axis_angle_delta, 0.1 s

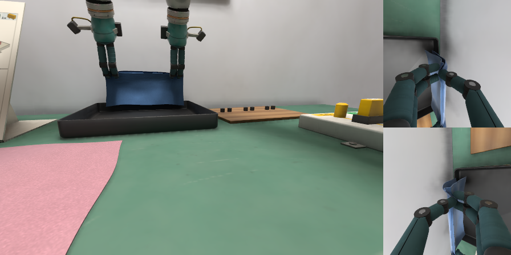R 795 -121 134, 49 0 -87, -87 2 -49, 0, tips 0 9 140, 12 20 145, -12 19 145. L 796 70 136, 50 0 -87, 87 -1 50, 0, tips 0 -7 141, 12 -22 145, -12 -21 146. Base. Head -14 14. Camera 179 -23 102, 94 -24 -25, -25 -97 0

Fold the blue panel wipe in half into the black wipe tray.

right position: -0.1 0.0 -0.4; rotation: 0.51 -0.85 -0.16 0.3; thumb: 0.0 2.1 -1.7; index: 0.0 -2.3 -1.0; middle: 0.0 -2.5 -1.1
left position: -0.2 -0.1 -0.4; rotation: -0.12 0.67 0.73 0.1; thumb: 0.0 -2.3 -1.9; index: 0.0 2.4 -1.0; middle: 0.0 2.5 -1.0
base: 0.0 0.0 0.0
